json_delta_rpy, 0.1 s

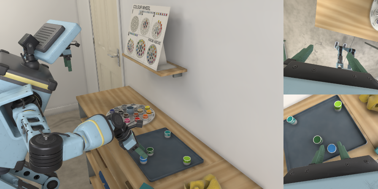R 487 -454 57, 58 -13 -80, -21 -98 0, 42. L 348 346 264, 0 0 -100, 0 -100 0, 110. Base. Camera 100 -1290 717, 39 83 -39, 90 -44 -4

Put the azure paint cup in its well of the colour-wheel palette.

{"right": {"position": {"x": -0.1, "y": 0.1, "z": -6.2}}}
